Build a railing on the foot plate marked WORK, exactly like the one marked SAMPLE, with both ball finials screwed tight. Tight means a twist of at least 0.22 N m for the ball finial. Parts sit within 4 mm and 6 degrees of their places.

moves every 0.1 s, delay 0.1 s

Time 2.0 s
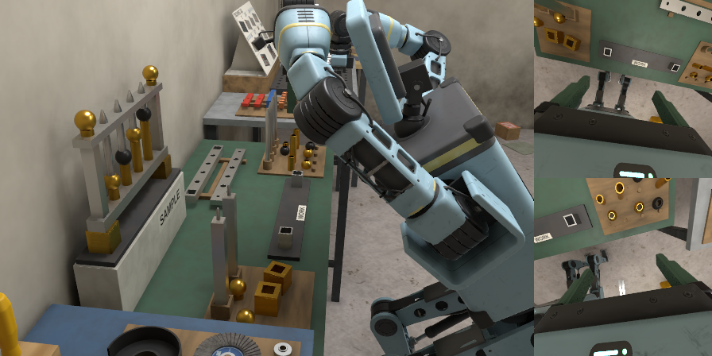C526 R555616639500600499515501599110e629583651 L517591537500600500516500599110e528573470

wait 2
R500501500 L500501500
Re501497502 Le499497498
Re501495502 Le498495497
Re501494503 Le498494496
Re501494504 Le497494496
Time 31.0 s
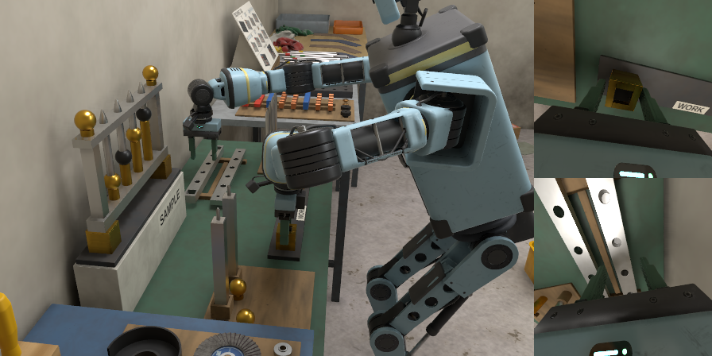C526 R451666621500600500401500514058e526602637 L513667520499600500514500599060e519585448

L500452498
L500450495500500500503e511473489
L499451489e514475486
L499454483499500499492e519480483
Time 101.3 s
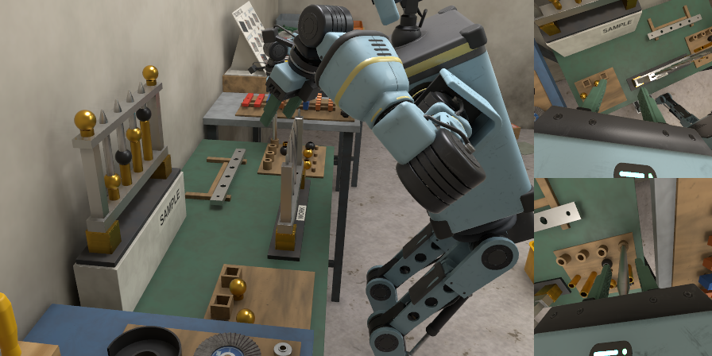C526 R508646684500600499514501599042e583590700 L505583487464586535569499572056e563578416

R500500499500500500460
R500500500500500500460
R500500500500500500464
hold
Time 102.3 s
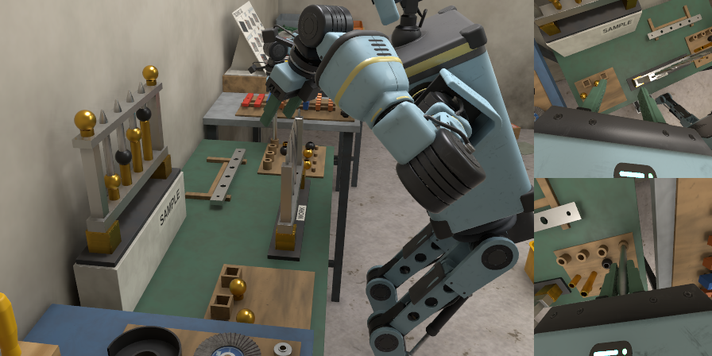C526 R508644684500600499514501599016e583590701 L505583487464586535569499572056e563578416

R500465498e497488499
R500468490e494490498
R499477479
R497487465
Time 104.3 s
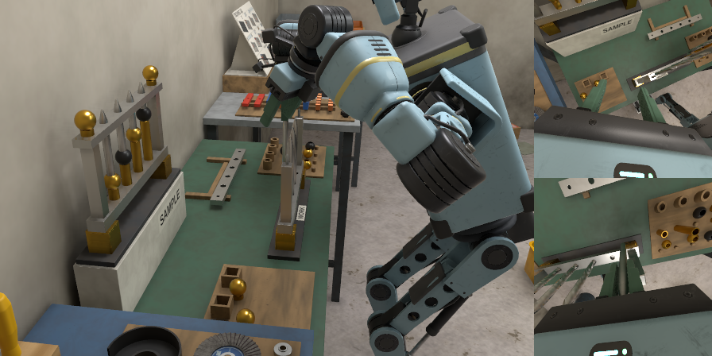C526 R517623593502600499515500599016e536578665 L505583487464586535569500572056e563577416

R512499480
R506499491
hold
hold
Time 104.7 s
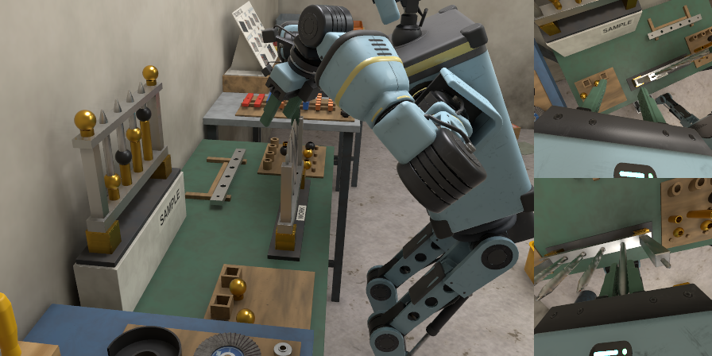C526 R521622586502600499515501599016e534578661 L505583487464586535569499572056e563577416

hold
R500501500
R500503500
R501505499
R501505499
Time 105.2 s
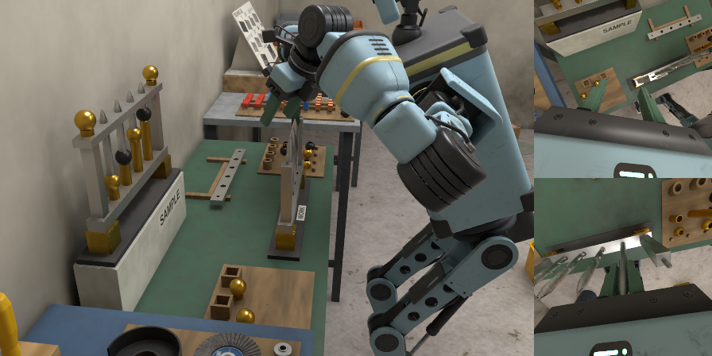C526 R521623586502600499515501599016e534579661 L505583487464586535569499572056e563577416

R501505499
R500505500
R500506500
R500506500
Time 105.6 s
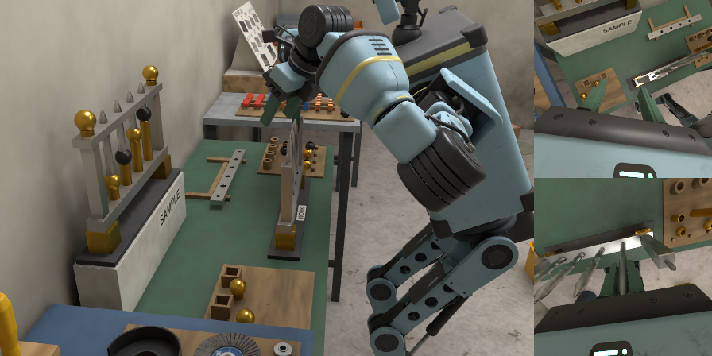C526 R522625586502600499514501599016e534580661 L505583487464586535569499572056e563577416

R500505500
R500505500
R500505500
R500505500
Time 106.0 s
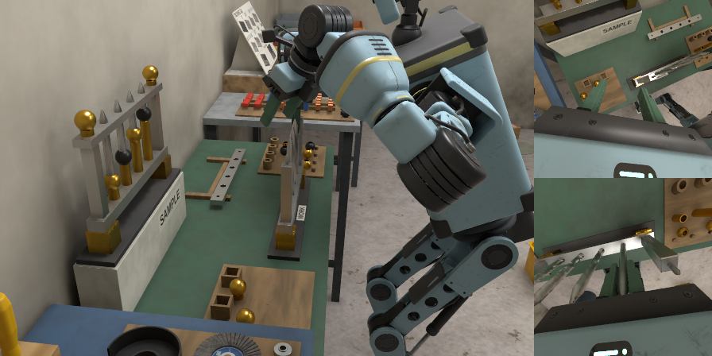C526 R522628585502600499514501599016e534582662 L505583487464586535569499572056e563577416

R500505500
R500506500
R500506500
R500505500
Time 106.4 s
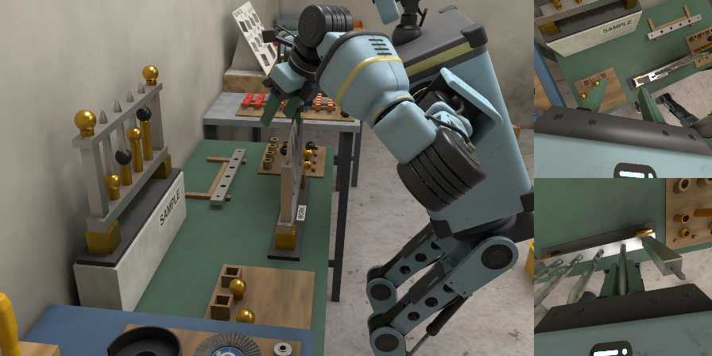C526 R522631585502600499514501599016e534583662 L505583487464586535569499572056e563577416

R500505500
hold
R499500500
hold
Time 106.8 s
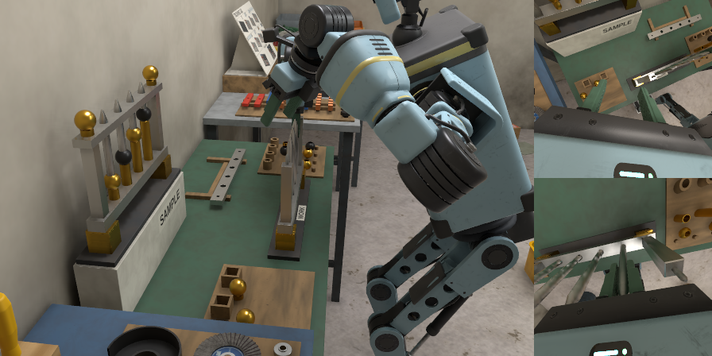C526 R522631585502600499515501599016e534583662 L505583487464586535569499572056e563578416

R500500500
hold
hold
hold
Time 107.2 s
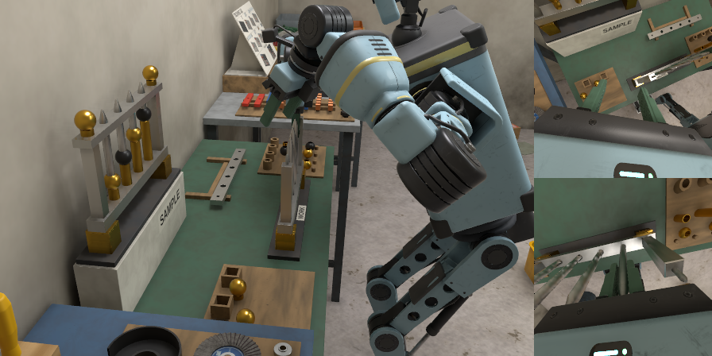C526 R522631585502600499514501599016e534583662 L505583487464586535569499572056e563577416

R500500500500500500514
R500500500500500500512
hold
hold
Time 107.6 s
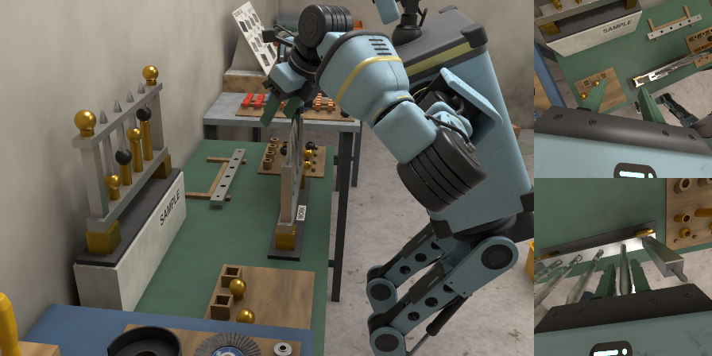C526 R522631585502600499514501599028e534583662 L505583487464586535569499572056e563577416

hold
R500495500
R500486500
R500474500
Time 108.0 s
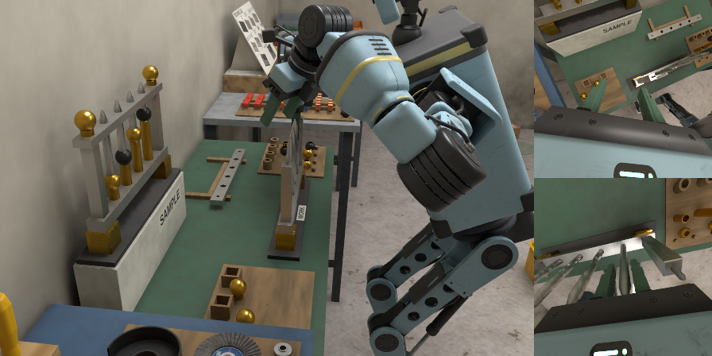C526 R522628585502600499514501599028e534582662 L505583487464586535569499572056e563577416

R501464500
R501464500
R500472500500500501500
R497478503500500503500e505481503
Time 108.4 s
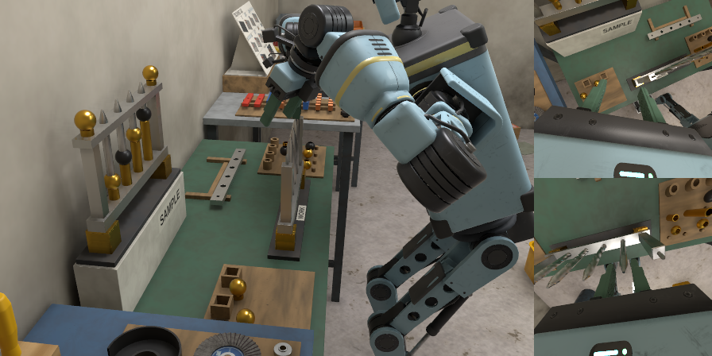C526 R522613586501600499514501599028e534574661 L505583487464586535569499572056e563577416

R494480508500499505505e510475507 Le502499500
R487491518501498507500e513485516
R480508529501498510500e516503526
R475519536500498512500
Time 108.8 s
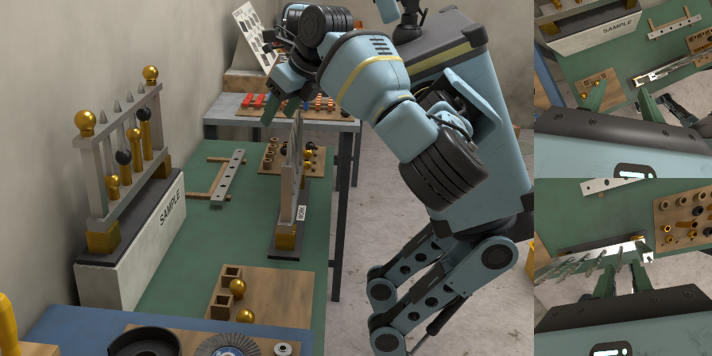C526 R516610593490600499512502599033e540569667 L505583487464586535569499572056e564577416

R473524539501497512500
R472524539501497513500
R472524538501497513503
R473524539501497513500
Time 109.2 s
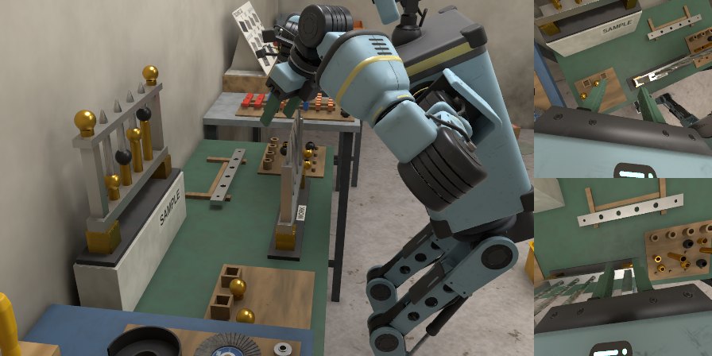C526 R504621610471596500507503600035e550578681 L505583487464586535569499572056e564577416

R473524539501498513500
R472524539501498513500e528514522
R472524539501497513504
R472523538501497514500
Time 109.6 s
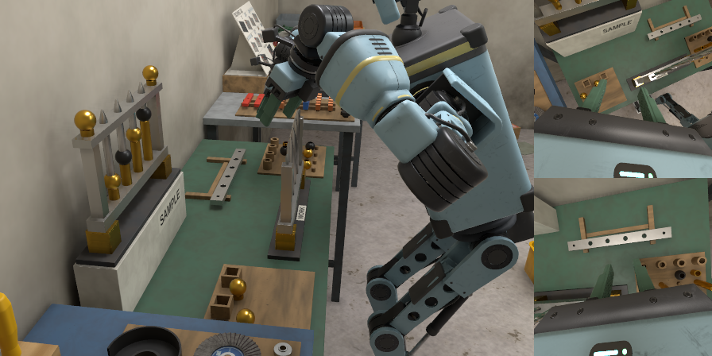C526 R492632627453588499503502600040e562585691 L505583487464586535569499572056e564577416

R473524538501497514500
R473523538501497513500
R473522537500498512500
R478518530500498510500
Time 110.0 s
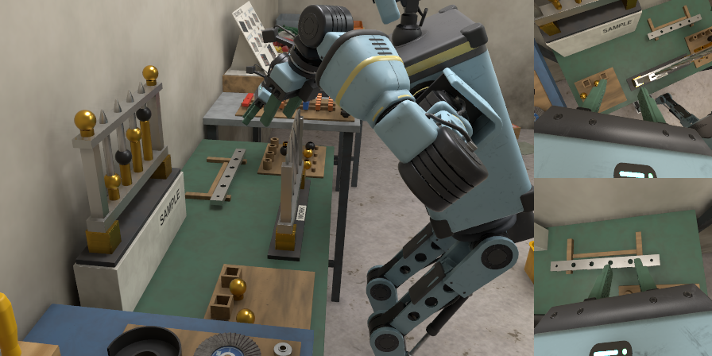C526 R480642644437578498499501600040e572592696 L505583487464586535569499572056e564577416

R486512520500499508506
R492506510
R497502504500500502500
R499500501500500501497
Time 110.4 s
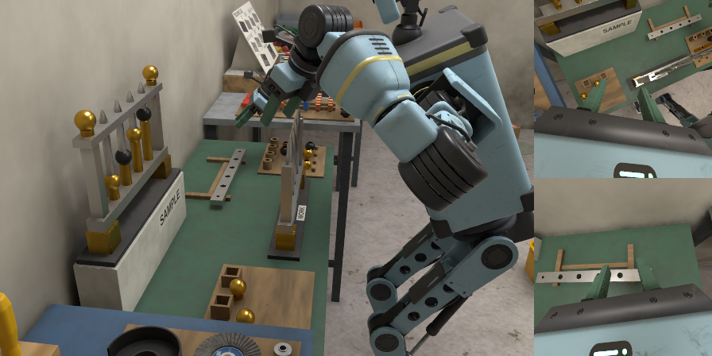C526 R476645650431573498497500600046e575594697 L505583487464586535569499572056e564577416

R500500500500500500500
hold
hold
B498500500
B491501500
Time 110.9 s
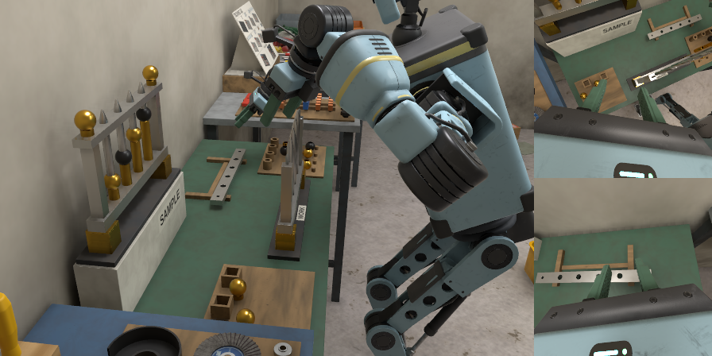C526 R476645650431573498497500600043e575594697 L505583487464586535569499572056e564577416

B479503500
B465505501
B453507501
B445508501
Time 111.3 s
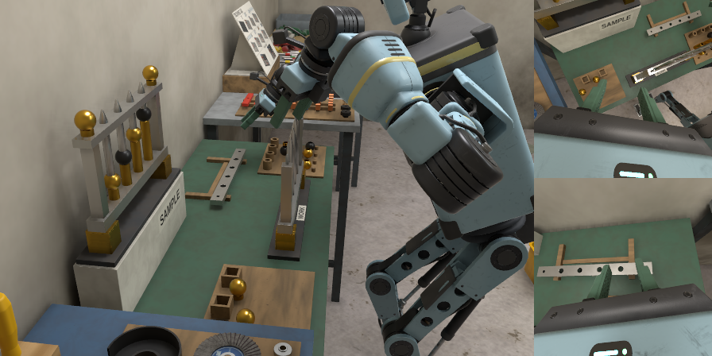C526 R486646647432573498497501600043e588594693 L515583484464587535569499573056e577577412

B441509501
B440509501
B442509501
B447508501
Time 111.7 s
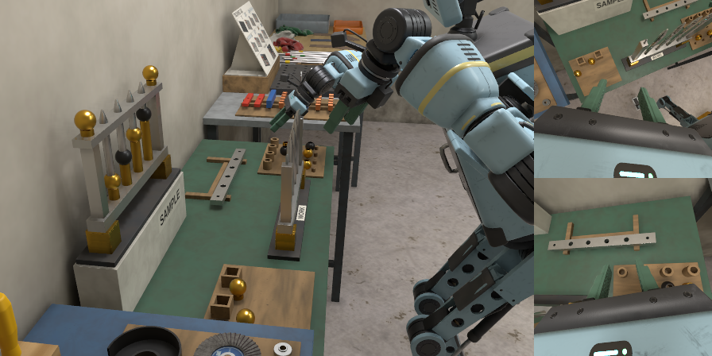C526 R511645638431573498497500600043e613594685 L541583476464586535569499573056e603577404

B456506501
B467505500
B480503500
hold
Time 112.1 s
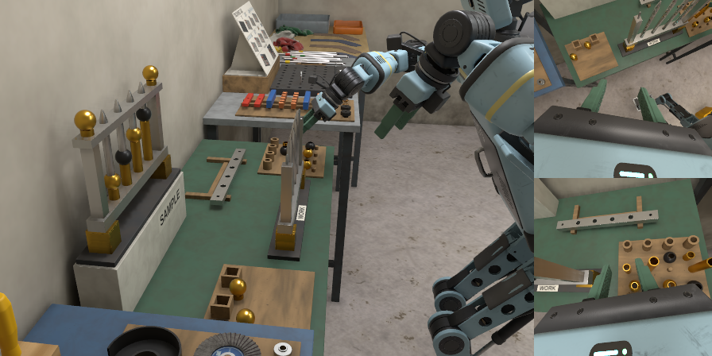C526 R529645633431573497497500600043e628594681 L559582470463586535569500573056e618577399

hold
hold
hold
hold
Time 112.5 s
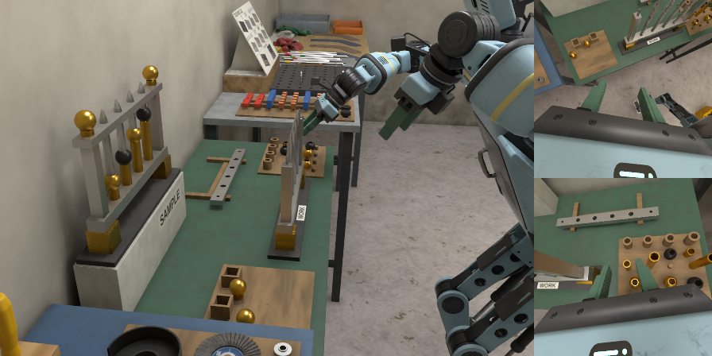C526 R529646633432573497497500600043e627594681 L559583470464587535568499573056e618577400

hold
hold
hold
hold
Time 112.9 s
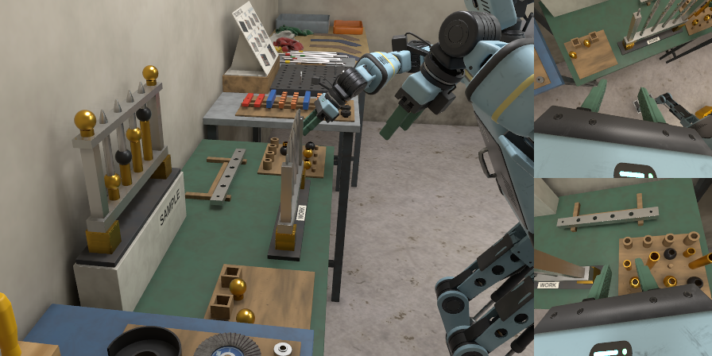C526 R529645633432573497497500600043e628594681 L559583470464586535568499573056e618577400

R500501500
R500506500
R500514501
R499524501
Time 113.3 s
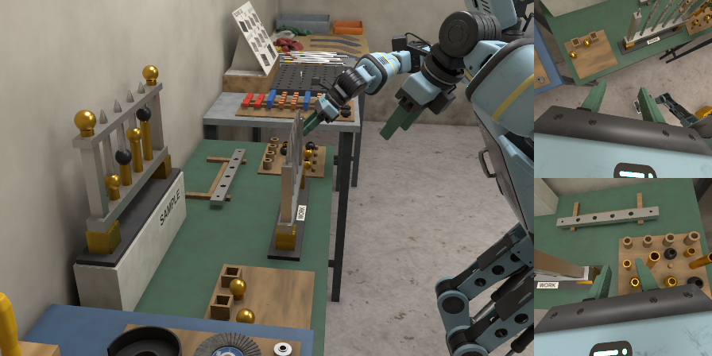C526 R529647633432573497497500600043e628596680 L559583470464586535568499573056e618577399

R499531501
R499527501
R499517501
R500508500
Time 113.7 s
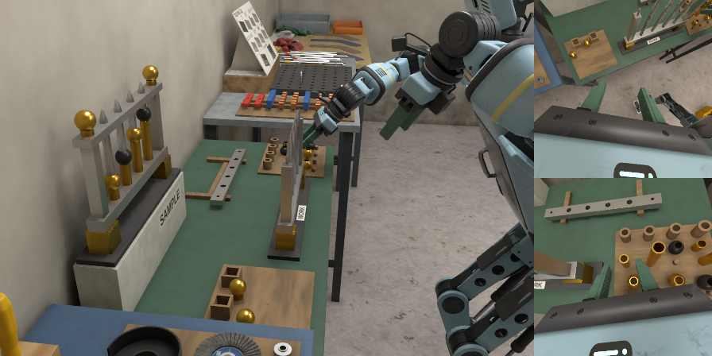C526 R529659633432573497497500600043e627600679 L559583470464586535568499573056e618577399

hold
hold
hold
R497506501500500499500
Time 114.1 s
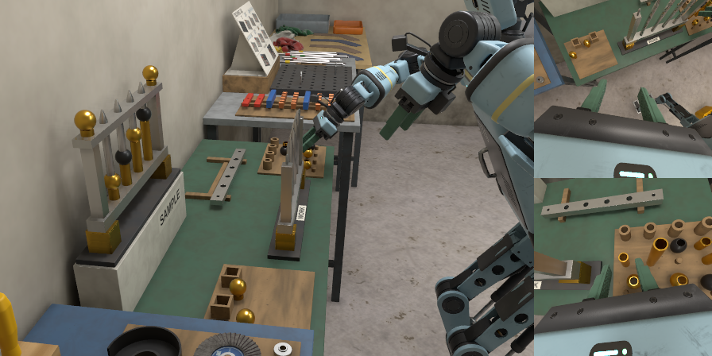C526 R529660633432573497497500600043e627600679 L559583470464586535568499573056e618577399

R493512501
R490519499500500499500
R488522499e487507492
R488523500
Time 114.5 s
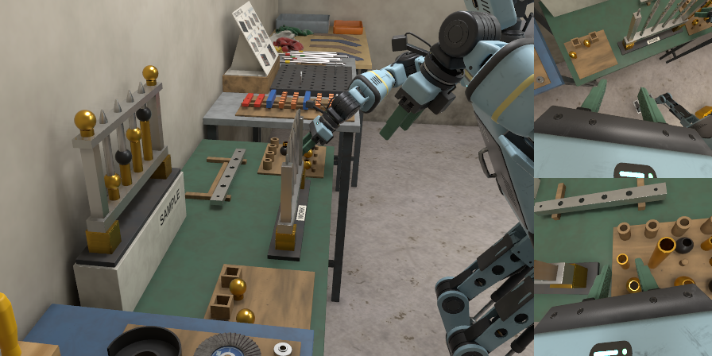C526 R525668633433574497497501600043e622603677 L559583470464586535568499573056e618577399

R488521500
R490519499
R492513499
R496507500
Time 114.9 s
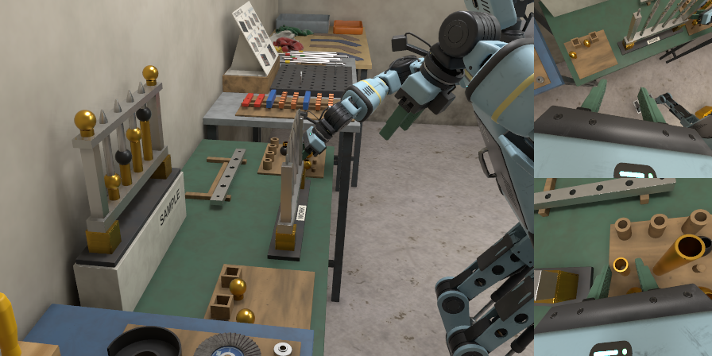C526 R521676633433574497497500600043e618607674 L559583470464586535568499573056e618577399

R499502500
hold
R500500500500500500460
R500500500500500500460
R500500500500500500460
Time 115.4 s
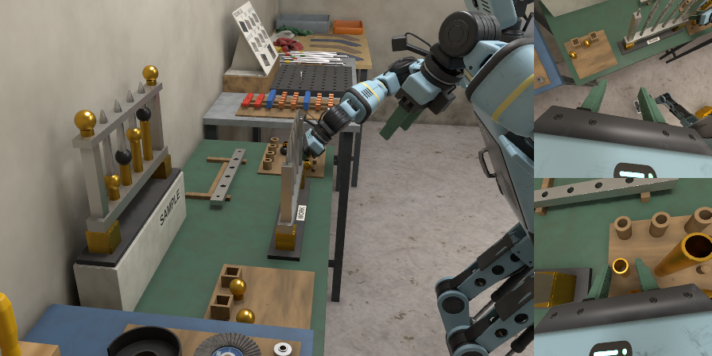C526 R520676633433574497497501600035e618608673 L559583470464586535568499573056e618577399

R500500500500500500473
hold
hold
R500498500
R500491500
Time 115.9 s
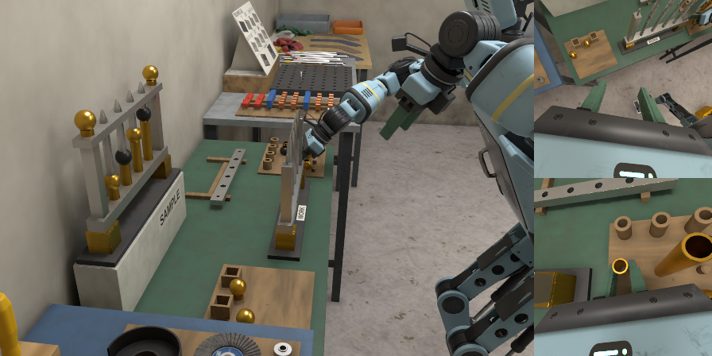C526 R520676633433574497497501600021e618608673 L559583470464586535568499573056e618577399

R500482499
R502473496
R506467491500501499500e502484505
R514466479500502499500e501486504
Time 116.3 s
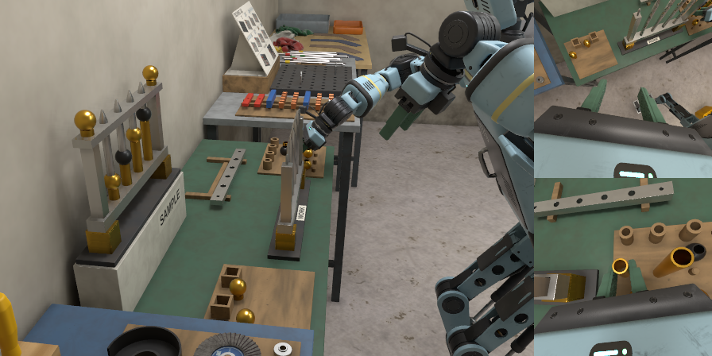C526 R521665631433574498497501600021e619603675 L559583470464586535568499573056e618577399

R522470467500502500500e498491501
R525474462500502500500
R525474461500502500500
R524474461500502500500
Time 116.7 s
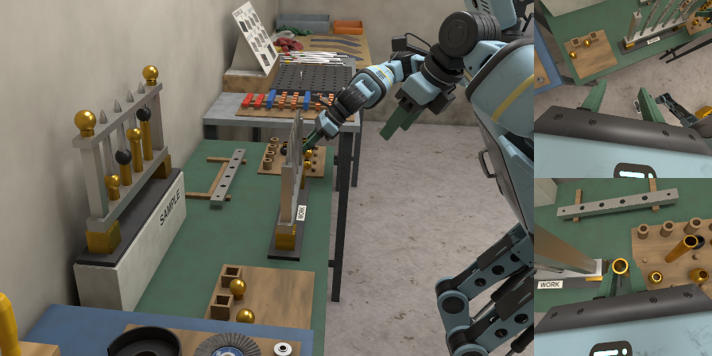C526 R532653616433574500500501600021e617600675 L559583470464586535568499573056e618577399

R522474460500503500500
R517473458500503500500e473493482
R511471457500503500500e467490476
R504470457e464489470
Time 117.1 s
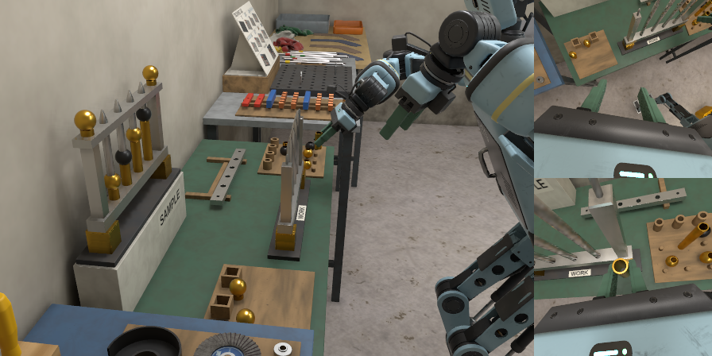C526 R539640598433574502504501600021e606597667 L559583470464586535568500573056e618577399

R497469457500502499500e463488466
R490468458500503500500e464486462
R486469459500503500500e467484459
R482470460500503500500e471483459
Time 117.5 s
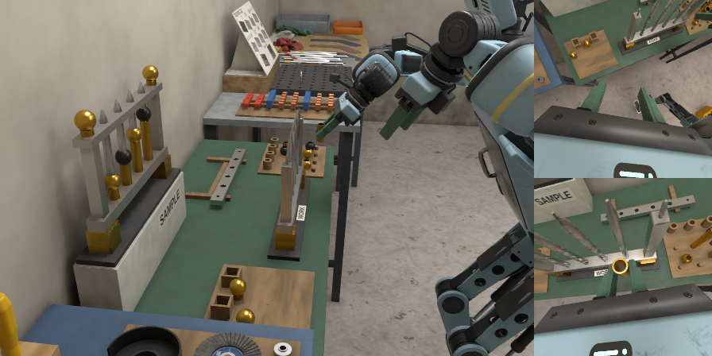C526 R536627579434575505508500600021e591591651 L559583470464586535568500573056e618577399

R479470462500502500500
R475470464500502500500
R473471465500502500500
R472472466500502500500
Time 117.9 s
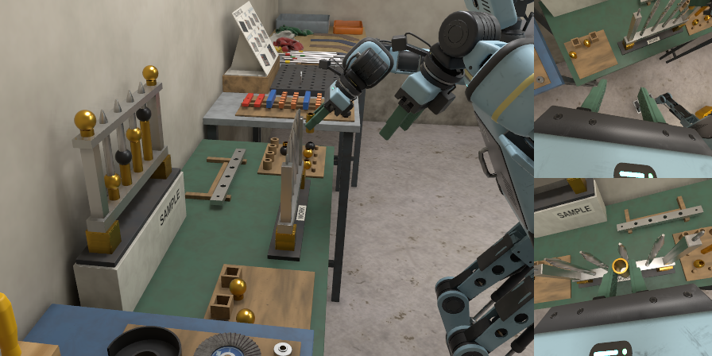C526 R525614563435575508512500599021e581584632 L559583470464587535568500573056e618577399

R473474468500502501500e489483460
R479480476500502501500e493486468
R486488486e497490481
R493493494
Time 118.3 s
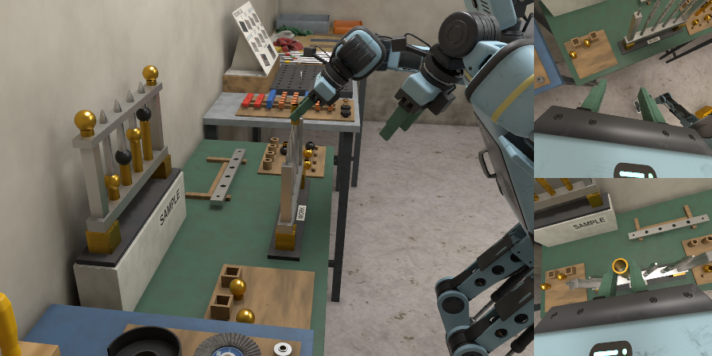C526 R515606553435575510515500599021e578578618 L559583470464586535568499573056e618577399

hold
hold
hold
R500506500499500501500
R501511500
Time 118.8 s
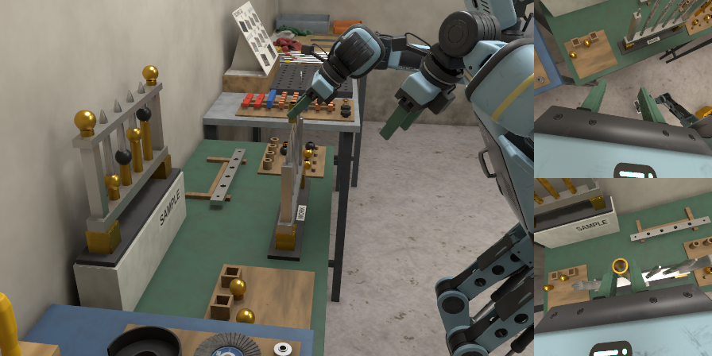C526 R515605552434575509514500599021e578578618 L559583470464586535568499573056e618577399

R501515501499500501500
R501517500
R500520500
R500522500
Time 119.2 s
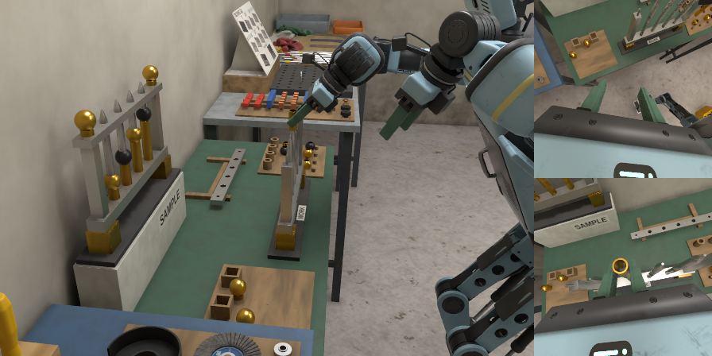C526 R515612552433574508514502599021e578583620 L559583470464586535568499573056e618577399

R500529500
R499535500e500516501
R499538500e501517502
R500538500e501519501
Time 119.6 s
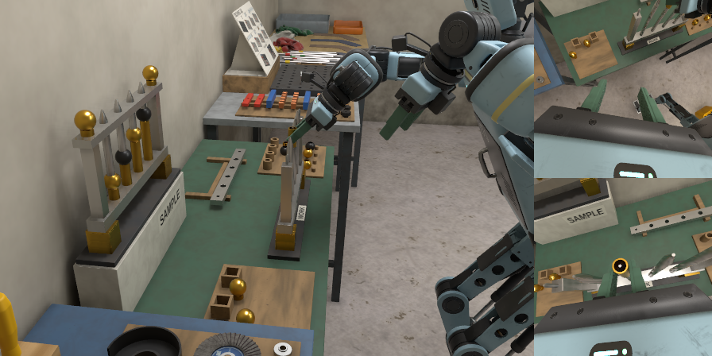C526 R515626552434574509515501599021e578590620 L559583470464586535568499573056e618577399

R500538500e502522501
R500538500e502521499
R500538500e502518498
R500537500
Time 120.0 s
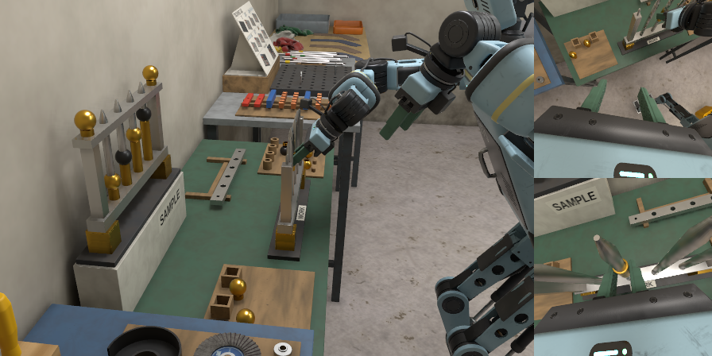C526 R515643552434574509515502599021e578599620 L559583470464586535568500573056e618577399

R499530500
R499522500
R499515500500500501500
R499511500
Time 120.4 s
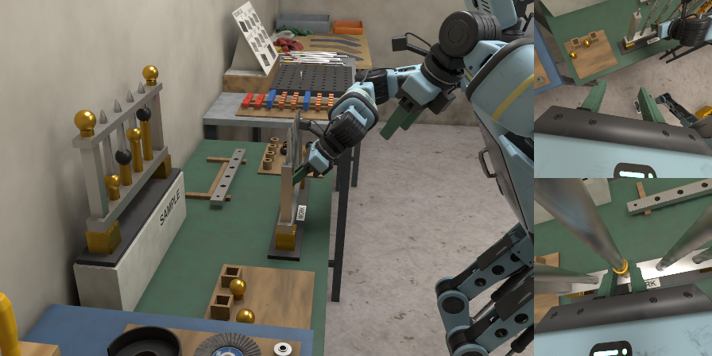C526 R516655552434574509515501599021e579605619 L559583470464586535568500573056e618577399

R499506500
hold
R499501500
hold
R500500500
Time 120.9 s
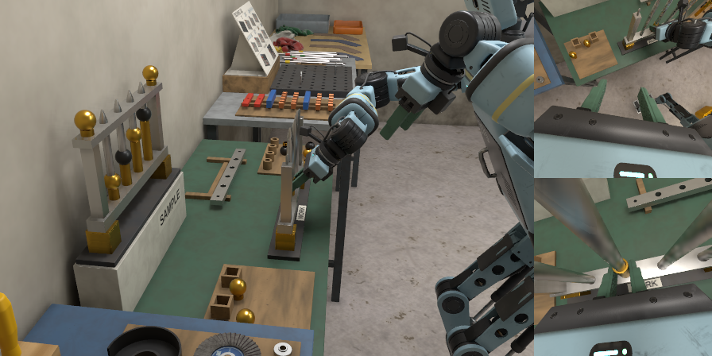C526 R516657552433574509515501599021e580606619 L559583470464586535568499573056e618577399

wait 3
R499500500500500500515
R499500500500500500514
hold
hold
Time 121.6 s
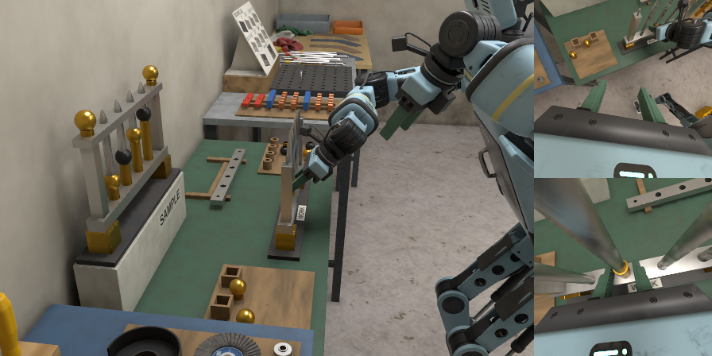C526 R515657552433574509515501599035e580606619 L559583470464586535568499573056e618577399

R501500500
R505495499
R509489498
R514480498
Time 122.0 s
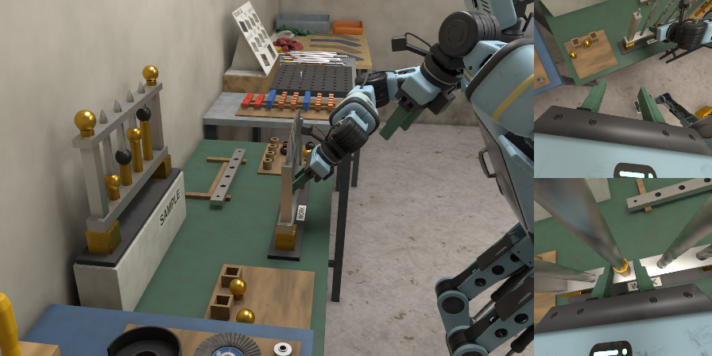C526 R518655552433574509515501599035e580605619 L559583470464586535568499573056e618577399

R519473498
R517473503e499485509
R513477509500499500505
R518488521
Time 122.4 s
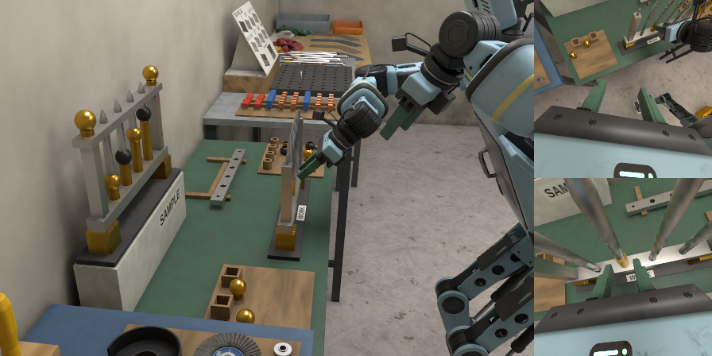C526 R525643553433574508514502599039e579600624 L559583470464586535568499573056e618577399

R526500533500498500500
R531506539500498500500e517502544
R532507541501498500500e520500545
R531508542501498500500e524501545
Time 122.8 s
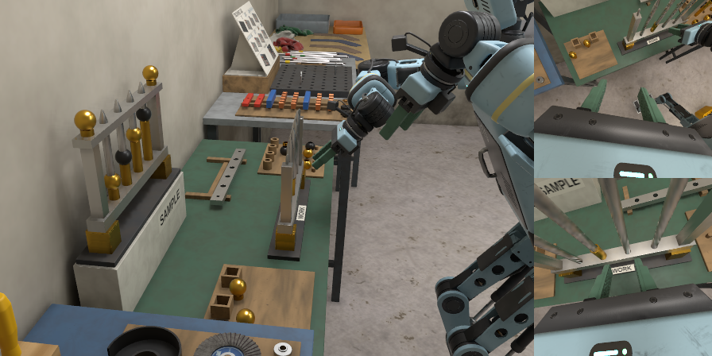C526 R537644569432573506511502599040e586600642 L559583470464586535569499573056e618577399

R529510543500498499500e529503546
R524510546500498499500e534501546
R517509549501497500504e539498546
R509509550501497500500e543495544
